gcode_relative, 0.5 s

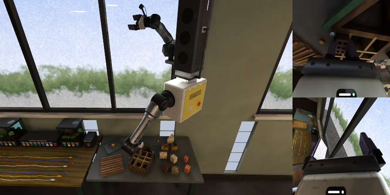R 400 175 1212, 90 44 -1, 36 -72 59, 94. L 278 257 82, 0 0 -100, -88 -47 0, 27. Base. Camera -566 891 1189, 67 -59 -44, -66 -75 0

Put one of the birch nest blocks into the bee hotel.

T2 G91 G1 X-0.3 Y0.7 Z-3.9 A0.0 B0.0 C0.0 S42.5
